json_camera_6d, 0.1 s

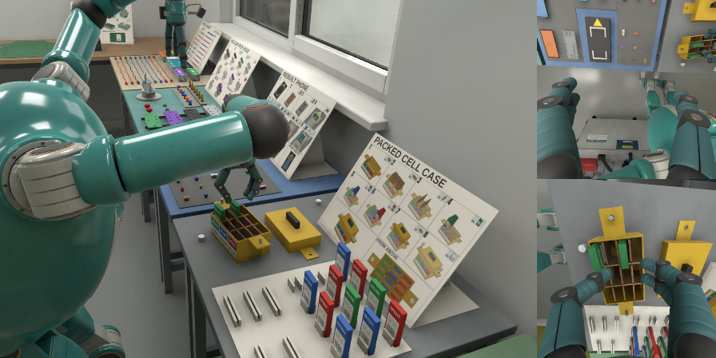R -77 43 1157, -2 87 48, 88 -21 43, 39, tips 0 -29 145, 12 27 147, -12 28 146. L -253 -341 1251, -4 89 46, 38 44 -81, 126, tips 0 75 145, 12 -74 147, -12 -74 147. Base. Camera 696, 5 -88 -46
{"right": {"position": [-0.077, 0.043, 1.157], "rotation": [-0.475, -0.436, 0.764, 0.880, -0.211, 0.426], "gripper": 0.039, "thumb": [0.000, -0.029, 0.145], "index": [0.012, 0.027, 0.147], "middle": [-0.012, 0.028, 0.146]}, "left": {"position": [-0.253, -0.341, 1.251], "rotation": [0.924, -0.139, 0.356, 0.380, 0.440, -0.813], "gripper": 0.126, "thumb": [0.000, 0.075, 0.145], "index": [0.012, -0.074, 0.147], "middle": [-0.012, -0.074, 0.147]}, "base": [0.000, 0.000, 0.000]}

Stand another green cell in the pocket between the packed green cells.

{"right": {"position": [-0.048, 0.055, 1.125], "rotation": [-0.462, -0.436, 0.772, 0.886, -0.200, 0.418], "gripper": 0.039, "thumb": [0.000, -0.028, 0.145], "index": [0.012, 0.027, 0.147], "middle": [-0.012, 0.028, 0.146]}, "left": {"position": [-0.253, -0.341, 1.250], "rotation": [0.924, -0.139, 0.356, 0.380, 0.441, -0.813], "gripper": 0.126, "thumb": [0.000, 0.075, 0.145], "index": [0.012, -0.074, 0.147], "middle": [-0.012, -0.074, 0.147]}, "base": [0.000, 0.000, 0.000]}
